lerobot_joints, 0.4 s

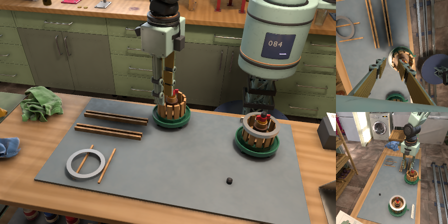R joints 36 46 111 0 24 -108, 616 -429 158, 0 0 -100, -95 32 0, 46. Torso joints 149. Camera 1368 -293 687, -77 -12 -62, -17 99 1
{"j1.pos": 36.3, "j2.pos": 45.6, "j3.pos": 110.5, "j4.pos": 0.5, "j5.pos": 24.0, "j6.pos": -107.8, "grip.pos": 26, "t1.pos": 149.4}

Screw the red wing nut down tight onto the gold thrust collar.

{"j1.pos": 38.0, "j2.pos": 45.4, "j3.pos": 111.3, "j4.pos": 0.0, "j5.pos": 23.0, "j6.pos": -115.7, "grip.pos": 26, "t1.pos": 149.4}
